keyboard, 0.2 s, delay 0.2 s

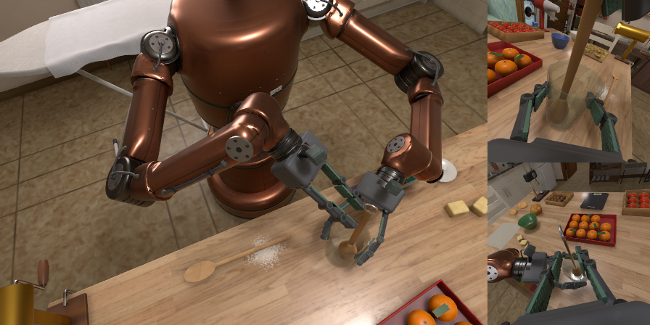R 154 573 252, 65 62 -43, -55 -1 -84, 34. L 162 728 232, -60 41 -68, -75 0 66, 84. Camera 1571, -9 83 55, 99 11 0

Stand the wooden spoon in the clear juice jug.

R> a15 f9 i1 q4 j6 L> x7
